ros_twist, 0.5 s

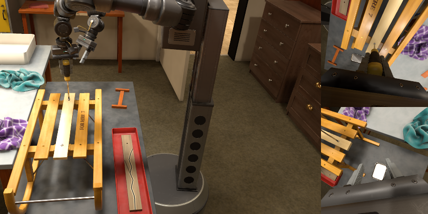R 560 -61 1027, 40 41 -82, 72 -70 0, 62. L 555 191 1079, 0 0 -100, 93 38 0, 29. Base. Camera 177 1481 1744, -4 -84 -54, -100 0 8

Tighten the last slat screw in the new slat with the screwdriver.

right_twist: {linear: {x: 0.000, y: 0.000, z: 0.000}, angular: {x: 0.00, y: 0.00, z: 0.00}}
right_gripper: {position: 0.062}
left_twist: {linear: {x: 0.000, y: 0.000, z: -0.002}, angular: {x: -0.01, y: 0.00, z: -0.87}}
left_gripper: {position: 0.000}
cmd_vel: {linear: {x: 0.000, y: 0.000}, angular: {z: 0.000}}
